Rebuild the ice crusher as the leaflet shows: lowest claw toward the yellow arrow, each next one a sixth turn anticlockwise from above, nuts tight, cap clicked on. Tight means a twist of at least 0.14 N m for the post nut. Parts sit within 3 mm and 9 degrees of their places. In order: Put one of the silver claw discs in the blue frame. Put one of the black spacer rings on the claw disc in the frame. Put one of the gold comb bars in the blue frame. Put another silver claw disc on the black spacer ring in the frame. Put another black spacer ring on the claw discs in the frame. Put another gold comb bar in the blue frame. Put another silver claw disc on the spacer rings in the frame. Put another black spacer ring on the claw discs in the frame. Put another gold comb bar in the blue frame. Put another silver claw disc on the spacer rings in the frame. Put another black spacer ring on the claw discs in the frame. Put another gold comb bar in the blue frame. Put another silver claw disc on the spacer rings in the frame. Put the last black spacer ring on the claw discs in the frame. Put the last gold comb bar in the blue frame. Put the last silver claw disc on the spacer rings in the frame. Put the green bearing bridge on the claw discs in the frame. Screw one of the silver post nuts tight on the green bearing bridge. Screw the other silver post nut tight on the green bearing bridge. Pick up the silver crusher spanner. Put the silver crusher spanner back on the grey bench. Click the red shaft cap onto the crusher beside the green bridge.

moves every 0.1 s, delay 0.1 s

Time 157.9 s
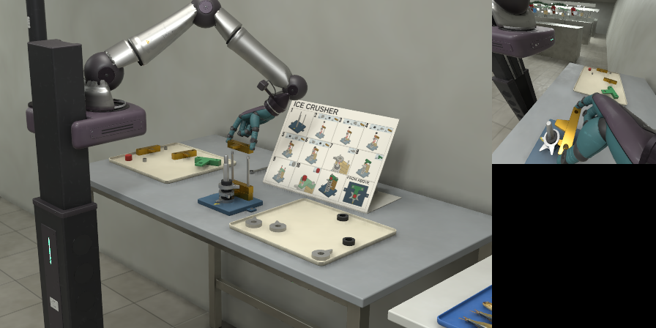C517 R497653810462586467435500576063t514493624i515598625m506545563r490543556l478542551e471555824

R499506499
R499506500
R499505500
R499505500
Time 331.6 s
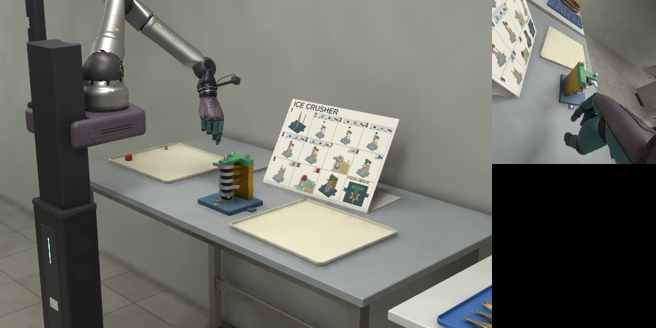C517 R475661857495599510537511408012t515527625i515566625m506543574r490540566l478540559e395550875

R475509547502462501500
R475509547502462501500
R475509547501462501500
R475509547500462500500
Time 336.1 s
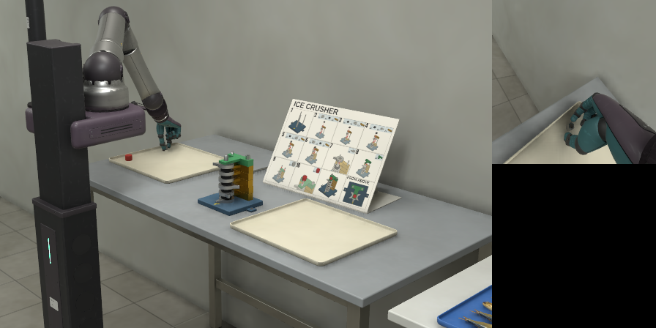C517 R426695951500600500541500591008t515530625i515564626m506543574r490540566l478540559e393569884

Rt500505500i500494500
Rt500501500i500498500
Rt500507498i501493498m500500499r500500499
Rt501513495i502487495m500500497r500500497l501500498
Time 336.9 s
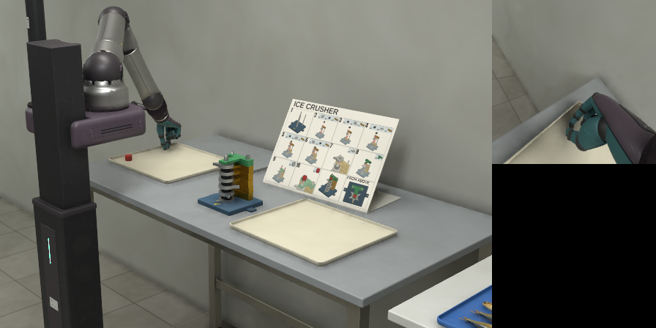C517 R426695951500600500541500591000t515536624i516558625m506543571r490540562l479540557e393569884

Rm500500497r500500497l500500498
hold
Rm500500497r500501497l500501498
hold
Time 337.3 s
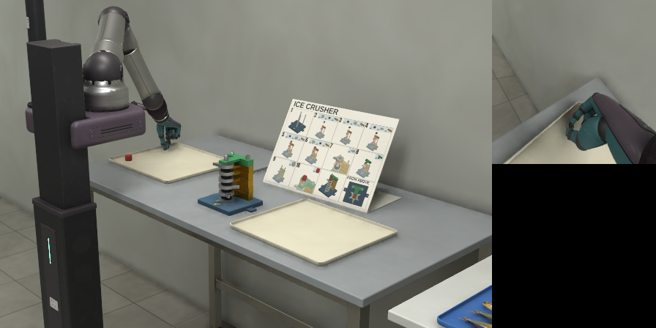C517 R426695951500600500541500591000t515536624i516558625m507543567r490540559l479540554e393569884

Rm500500497l500501498
Rm500500497r499501498l500501498
hold
hold
R502491493t503516494m500501499r500502499
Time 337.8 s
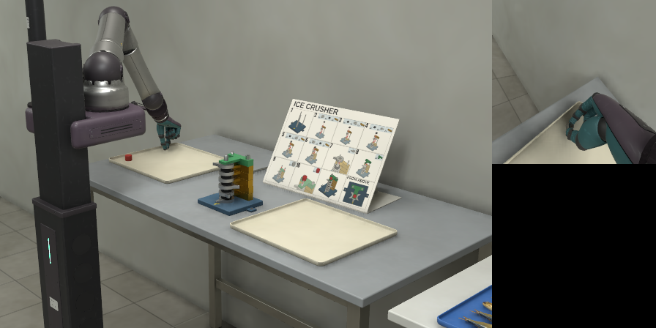C517 R426695951500600500541500591000t515536624i516558625m507544564r490541556l478542551e393569884

R507484485500498500500
R515479469500494500500
R522479454500489500500e533466486
R527480442500485500500
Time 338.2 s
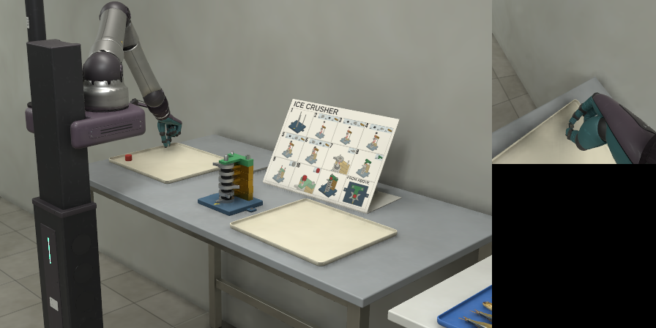C517 R429690945500600500537500593000t515536624i516558625m507545563r490543556l478542551e399560881

R529480437500482500500
R531481434500480501500
R531481433500479501500e560472468
R532481433500478501500e556475465
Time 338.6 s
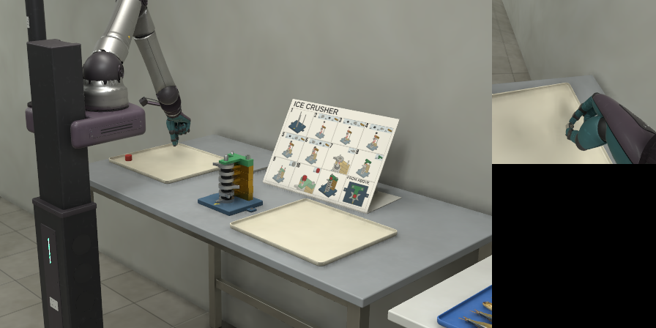C517 R440683923501600500516500599000t516536624i516558625m507545563r490543556l478542551e418548872

R531481433500476501500e548479465
R531481433499475500500e543482464
R532481433499474500500e536485467
R532481433499474500500e530489471
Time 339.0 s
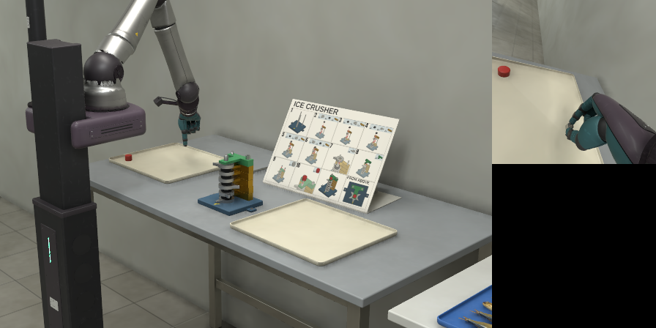C517 R451676900501600500487500599000t516536624i516558625m507545563r490543556l478542551e433541859

R533481433499474501500e525492475
R533482432499474501500
R533482432499474501500
R533482432499474500500
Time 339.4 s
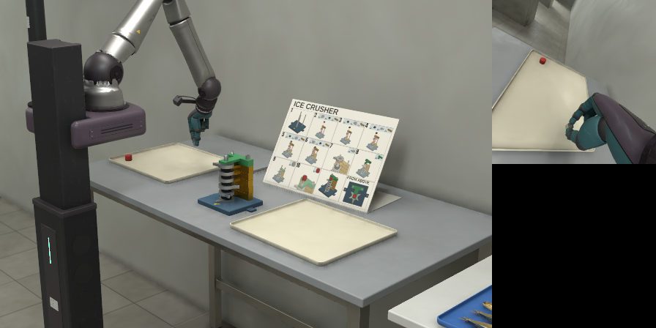C517 R463669874500600501453500588000t516536624i516558625m507545563r490543556l478542551e441538850

R533481433499474500500
R533481433500475500500
R534481433500476500500
R534481433499478500500
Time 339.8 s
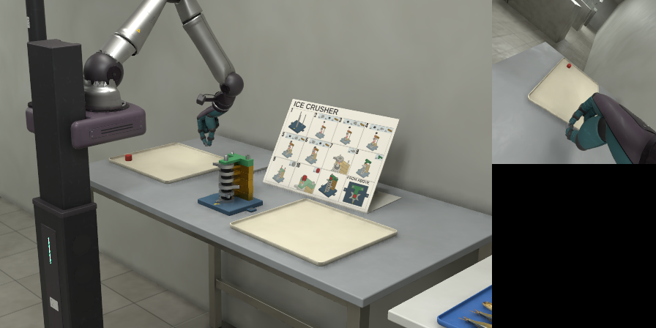C517 R473663854500600501431499572000t516536624i516558625m507545563r490543556l478542551e448539843

R534481433499479500500
R532482434499480500500
R531483436499482500500
R526485446499486500500
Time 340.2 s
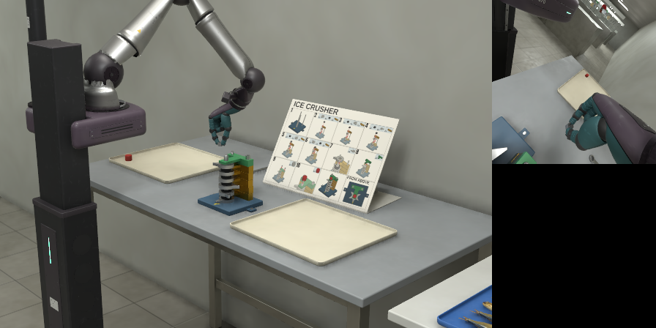C517 R484657830500600501415500552000t516536624i516558625m507545563r490543556l478542551e455540836

R520488457499490500500
R511492475500494500500
R505496488
hold
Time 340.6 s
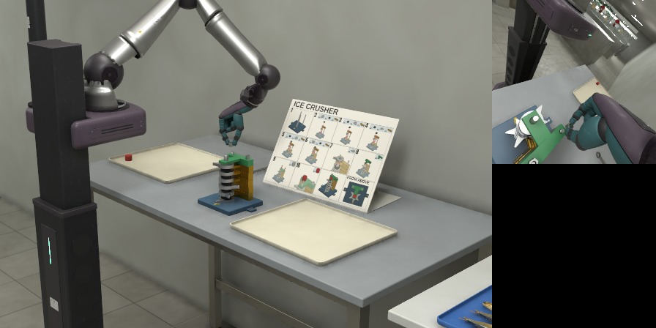C517 R491653816500600501409499542000t516536624i516558625m507545563r490543556l478542551e459542832

hold
R499500500
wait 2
R499500500
R498500501
hold
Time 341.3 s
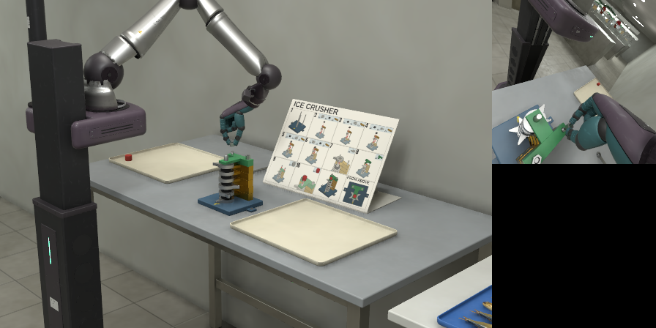C517 R491653816500600500409500542000t516536624i516558625m507545563r490543556l478542551e459542833

hold
hold
hold
R500504500
R500509500
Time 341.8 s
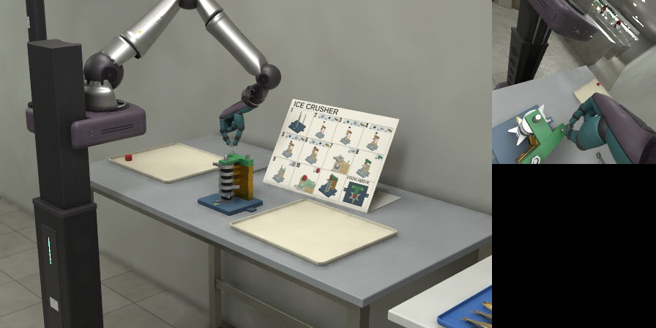C517 R491653817500600500409500542000t516536624i516558625m507545563r490543556l478542551e459542833

R500511500
R499509500
R499507500
R499505499
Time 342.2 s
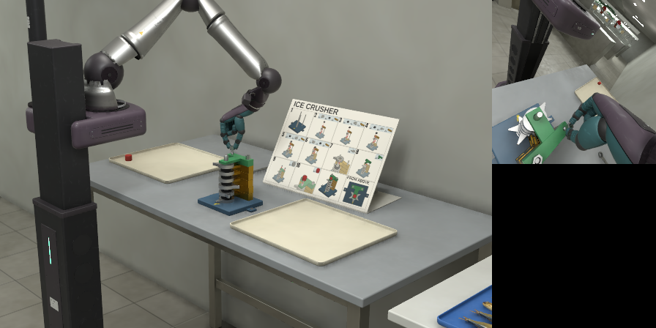C517 R491656817500600500409500542000t516536624i516558625m507545563r490543556l478542551e460544833

R499505499
R499504499
hold
hold
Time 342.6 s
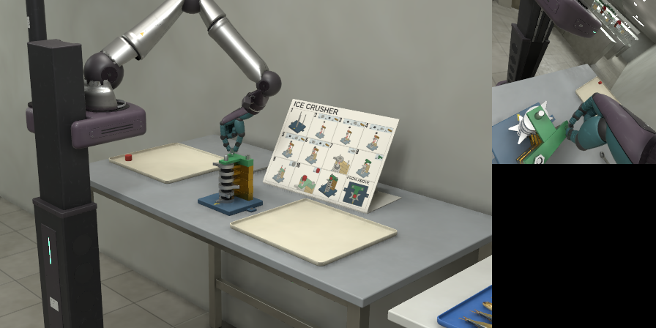C517 R491658817500600500409500542001t515536624i516558625m507545563r490543556l478542551e461545833

hold
R499501499500523500500
R499501499500545500500t504516494
R499500499500562500500
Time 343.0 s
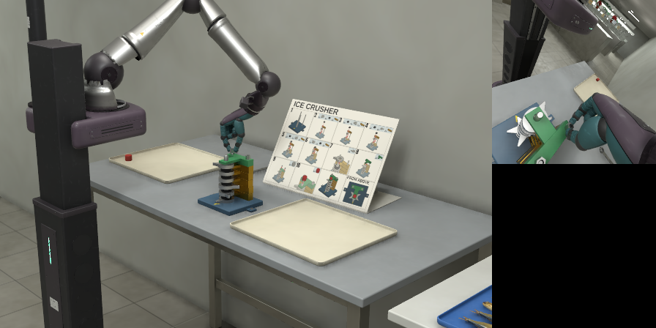C517 R491658817500600500421500561001t515535624i517558625m507545563r490543556l478542551e461544831

R499500498500566500500e493482480
R499500499500567500500
R498500499500568500500
R498500499500568500500
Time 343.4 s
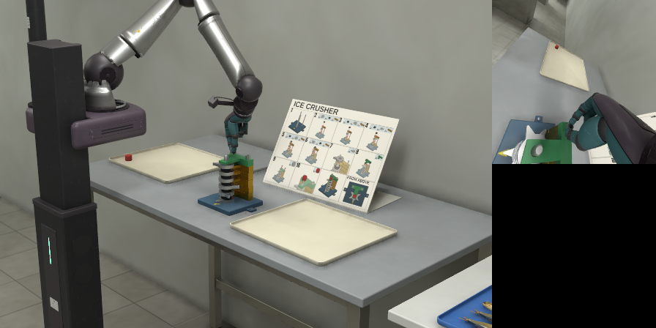C517 R492658816500600500489500599001t516535624i517558625m507545563r490543556l478542551e458538825

R498500499500568500500
R498500499500567499500
R498500499500567499500
R497500499500566500500
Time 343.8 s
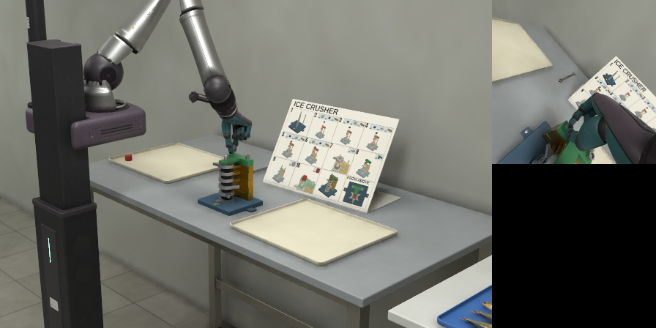C517 R492658816500600500565500576001t516535624i517557625m507545563r490543556l478542551e449530826

R497500500500565500500e468489530
R497500500500563500500
R497500500500562500500e461505555
R497500500500564500500
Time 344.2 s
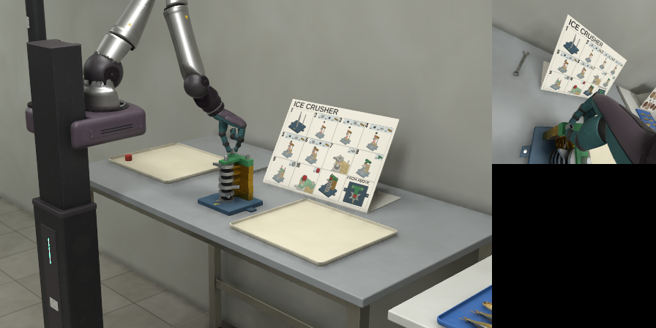C517 R491658816500600500600500508001t516535624i517557625m507545563r490543556l478542551e438528837

R497500500499565500500
R497500501499567500500
R498500502500567499500
R498500503500567499500e469555560
